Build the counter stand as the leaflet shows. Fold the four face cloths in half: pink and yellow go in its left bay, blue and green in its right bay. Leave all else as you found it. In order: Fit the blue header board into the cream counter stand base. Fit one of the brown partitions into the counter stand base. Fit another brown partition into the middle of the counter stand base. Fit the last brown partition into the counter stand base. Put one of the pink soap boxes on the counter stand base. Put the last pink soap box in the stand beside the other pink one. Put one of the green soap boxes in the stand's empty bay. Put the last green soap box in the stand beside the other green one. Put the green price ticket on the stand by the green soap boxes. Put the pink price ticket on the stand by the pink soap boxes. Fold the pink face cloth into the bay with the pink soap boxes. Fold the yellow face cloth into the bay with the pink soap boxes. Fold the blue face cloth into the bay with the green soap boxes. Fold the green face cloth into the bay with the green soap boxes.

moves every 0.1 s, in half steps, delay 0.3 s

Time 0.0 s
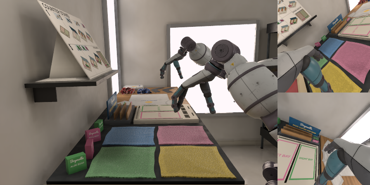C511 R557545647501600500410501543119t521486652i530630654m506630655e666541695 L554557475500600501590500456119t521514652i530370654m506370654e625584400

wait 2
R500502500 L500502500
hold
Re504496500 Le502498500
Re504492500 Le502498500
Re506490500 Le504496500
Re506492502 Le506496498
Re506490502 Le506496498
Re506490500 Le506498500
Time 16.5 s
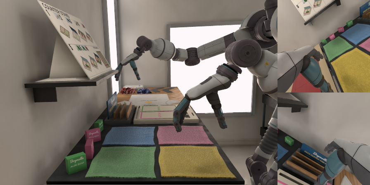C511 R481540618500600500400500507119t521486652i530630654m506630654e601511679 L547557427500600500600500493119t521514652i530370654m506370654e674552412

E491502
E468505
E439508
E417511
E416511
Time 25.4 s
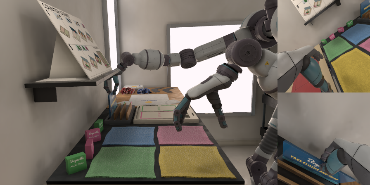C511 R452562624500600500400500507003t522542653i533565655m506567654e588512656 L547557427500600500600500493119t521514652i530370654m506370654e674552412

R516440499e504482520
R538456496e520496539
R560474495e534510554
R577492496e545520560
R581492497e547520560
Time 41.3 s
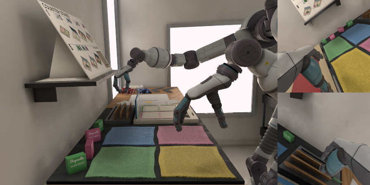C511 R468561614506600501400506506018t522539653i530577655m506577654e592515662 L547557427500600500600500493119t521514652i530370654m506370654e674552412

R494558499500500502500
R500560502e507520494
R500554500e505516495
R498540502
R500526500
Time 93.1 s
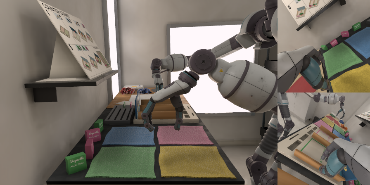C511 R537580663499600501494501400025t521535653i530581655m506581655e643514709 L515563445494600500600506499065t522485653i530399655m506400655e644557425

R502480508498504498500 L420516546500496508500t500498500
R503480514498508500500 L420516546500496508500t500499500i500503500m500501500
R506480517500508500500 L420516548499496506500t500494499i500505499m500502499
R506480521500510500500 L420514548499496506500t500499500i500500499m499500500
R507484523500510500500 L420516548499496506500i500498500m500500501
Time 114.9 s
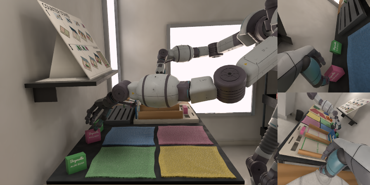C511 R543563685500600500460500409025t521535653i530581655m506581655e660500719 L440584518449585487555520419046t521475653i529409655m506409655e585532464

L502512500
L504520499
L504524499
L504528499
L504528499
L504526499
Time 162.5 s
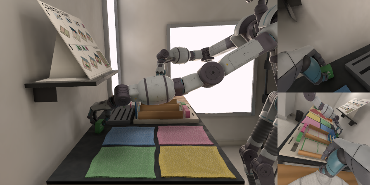C511 R543563685500600500460500409025t521535653i530581655m506581655e653510753 L441591551482592536596525484022t521464653i530422655m505422654e587531525

L571474495
L582476493
L585474494
L589474496502500498500
L592474499501498496500
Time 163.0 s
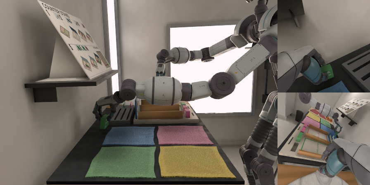C511 R543563685500600500460500409025t521535653i530581655m506581655e653510753 L455583550482592536595525484022t521464653i530422655m505422654e602548513

L597472504
L599470506501498494500
L602470507500498492500
L602468507500498492500
L602470511500498492500
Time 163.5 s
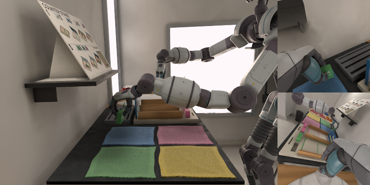C511 R543563685500600500460500409025t521535653i530581655m506581655e653510753 L477577550482592535596524485022t521464653i530422655m505422654e621561502

L600472518499498494500
L593476536499498494500
L587482553501498494500
L578488571501498494500
L568494582
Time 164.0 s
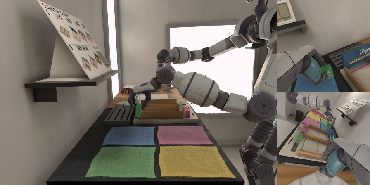C511 R543563685500600500460500409025t521535653i530581655m506581655e653510753 L503569553485593534597520488022t521464653i530422655m505422654e636568495

L564496589499500496500
L562496589499500496500
L562496589501500496500
L562496589501500496500
L564496589499500496500
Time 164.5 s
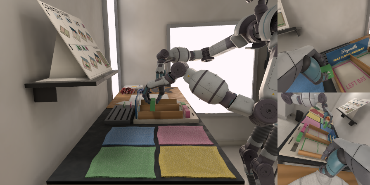C511 R543563685500600500460500409025t521535653i530581655m506581655e653510753 L521567572488593534598516490022t521464653i530422654m505422654e643575503

L562494589500498498500
L562498589500498498500
L564498589499500496500e511516551
L564496589499500496500e509514551
L562494589e497506535
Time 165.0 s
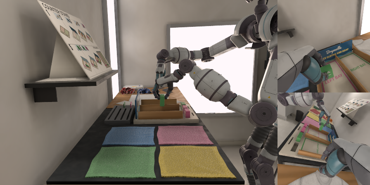C511 R543563685500600500460500409025t521535653i530581655m506581655e653510753 L537566594490594534599514491022t521464653i530422654m505422654e647581516

L562496589500498498500e489500525
L561494587500498498500e474492514
L562494589501500496500e468490513
L564498589501500496500e457484511
L562494589e450480515
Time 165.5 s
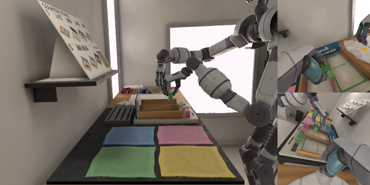C511 R543563685500600500460500409025t521535653i530581655m506581655e653510753 L553565617491594533599512492022t521464653i530422654m505422654e646582524

L561496587500500498500e439472511
L555508578e448476513
L547522566502500498500e478492523
L533538548501500496500e509508523
L521544530e521512514
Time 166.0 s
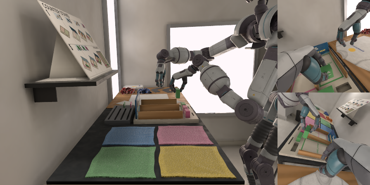C511 R543563685500600500460500409025t521535653i530581655m506581655e653510753 L569565639492594533599510493022t521464653i530422654m505422654e634577528

L512544518e523510501
L511546512e524512497
L506540511e520510496
L504536509e516508497
L504526507e512504498
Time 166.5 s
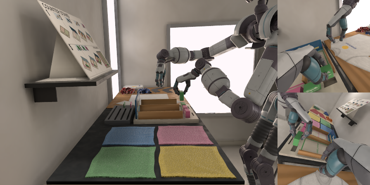C511 R543563685500600500460500409025t521535653i530581655m506581655e653510753 L576575649494594533599508493022t521464653i530422654m505422654e637579531

L503516504e508504498
L502506502e504502499
Le502500500
hold
Lt503481495
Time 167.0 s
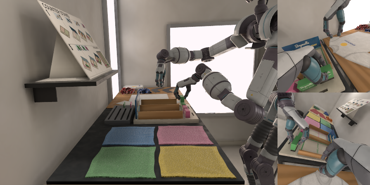C511 R543563685500600500460500409025t521535653i530581655m506581655e653510753 L577582650494594533599508493022t521464653i530422654m505422654e640580530

L500500500
hold
hold
hold
hold
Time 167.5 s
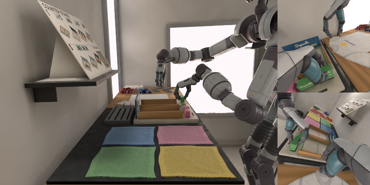C511 R543563685500600500460500409025t521535653i530581655m506581655e653510753 L577582651494594533599508493022t522464653i530422655m505422654e640580530

hold
L500502500
L500504500500500502500
L500508498
L498510498
L498510498
L498510498498500502500
L500508498
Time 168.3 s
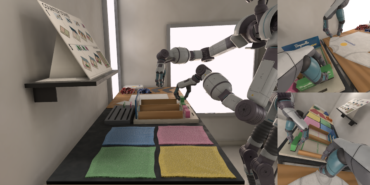C511 R543563685500600500460500409025t521535653i530581655m506581655e653510753 L577584650494594533599509493022t522464653i530422655m505422654e641580530

L500508498
L500506500
L500508500
L500506500
L500506500
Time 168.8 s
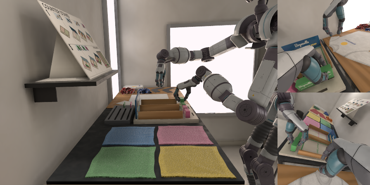C511 R543563685500600500460500409025t521535653i530581655m506581655e653510753 L576586650493594532599510493022t522464653i530422655m505422654e642581529

hold
L500502500
hold
hold
L500502500
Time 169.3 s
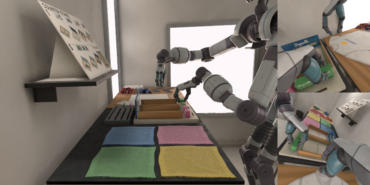C511 R543563685500600500460500409025t521535653i530581655m506581655e653510753 L576587650493594532599510493022t522464653i530422655m505422654e642581529

L500504500
L500508500
L500508500
L502510500
L502510500
L500510500
L500508498
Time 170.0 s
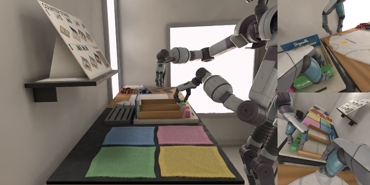C511 R543563685500600500460500409025t521535653i530581655m506581655e653510753 L576589650493594533599510493022t522464653i530422655m505422654e643581528

L500506498
hold
L500504500
hold
hold
